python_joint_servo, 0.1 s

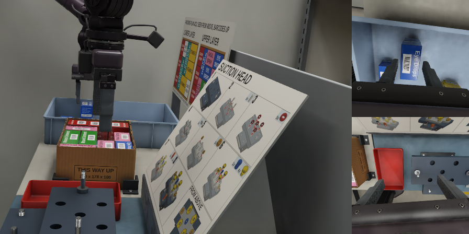R joints 109 73 -117 113 -80 2 129, 409 -347 220, 0 0 -100, 0 -100 0, 110. L joints 94 65 -125 89 -59 2 20, 449 417 96, 0 0 -100, 100 -8 0, 50. Torso joints 829. Base. Camera 312 -1156 409, 27 94 -22, 96 -26 9
right.servo_j([1.911, 1.272, -2.050, 1.978, -1.390, 0.029, 2.256])
right.gripper.move(0.110)
left.servo_j([1.639, 1.139, -2.177, 1.560, -1.027, 0.031, 0.343])
left.gripper.move(0.050)
torso.move(0.829)
base.move(0.000, 0.000, 0.000)

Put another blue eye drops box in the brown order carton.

right.servo_j([1.911, 1.274, -2.050, 1.980, -1.391, 0.028, 2.256])
left.servo_j([1.633, 1.143, -2.177, 1.568, -1.016, 0.018, 0.346])
